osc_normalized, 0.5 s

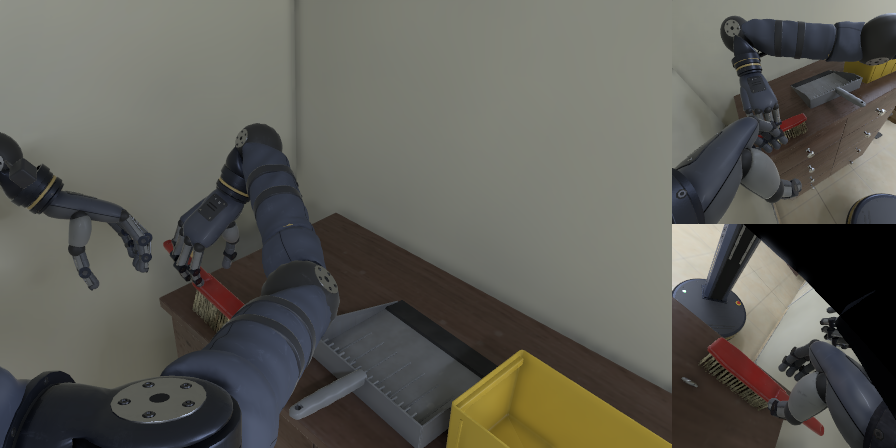R 615 -139 99, 16 9 -98, -71 70 -5, 42, tips 15 17 124, 21 75 126, 4 75 125, -13 74 122, -27 76 110. L 515 -26 166, -33 -25 -91, -60 80 0, 56, tips 15 -11 124, 21 -82 125, 4 -82 125, -12 -83 122, -28 -84 109. Camera -191 -337 694, 85 -1 -53, 1 -100 2

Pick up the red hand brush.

[-0.035, -0.263, 0.137, -0.146, 0.056, -0.479, 0.46, 0.001, 0.012, -0.001, 0.000, -0.013, -0.001, 0.000, -0.007, -0.003, 0.000, 0.009, 0.003, -0.001, 0.000, 0.001, 0.034, -0.036, -0.016, 0.000, 0.000, 0.000, -0.16, 0.000, 0.000, 0.000, 0.000, 0.000, 0.000, 0.000, 0.000, 0.000, 0.000, 0.000, 0.000, 0.000, 0.000, 0.000]
